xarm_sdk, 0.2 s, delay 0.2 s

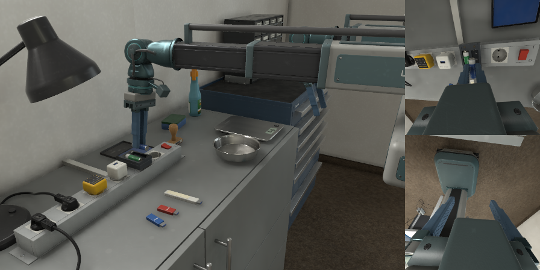R 378 -170 923, -35 -1 -94, 1 -100 1, 80. L 732 320 910, 0 16 -99, -2 -99 -16, 13. Camera 145 954 1294, 48 -78 -39, -86 -52 -1
right.set_servo_cartesian([377.7, -170.0, 923.2, 179.6, 20.7, 0.2])
right.set_gripper_position(850)
left.set_servo_cartesian([732.4, 320.4, 910.5, -170.8, 0.2, -0.9])
left.set_gripper_position(136)

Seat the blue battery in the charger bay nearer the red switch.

right.set_servo_cartesian([377.3, -169.6, 923.4, 179.6, 20.7, 0.2])
left.set_servo_cartesian([740.5, 314.9, 910.6, -170.7, -0.1, -0.4])
left.set_gripper_position(0)
